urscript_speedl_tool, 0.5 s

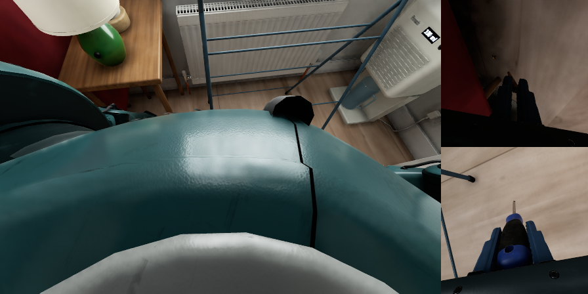R 388 712 148, 44 88 17, 6 16 -99, 33. L -432 761 273, -43 73 -52, 88 47 -6, 9. Base. Head 18 69. Camera 918, 0 93 36, 100 0 0

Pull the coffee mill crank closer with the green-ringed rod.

speedl(in_tool([0.000, 0.000, 0.000, 0.00, 0.00, 0.00]), a=5) # right
rq_move(255) # right
speedl(in_tool([-0.022, -0.032, -0.035, 0.05, 0.04, -0.01]), a=5) # left
rq_move(255) # left
set_base([0.000, 0.000, 0.000])
set_head([0.00, 0.00])
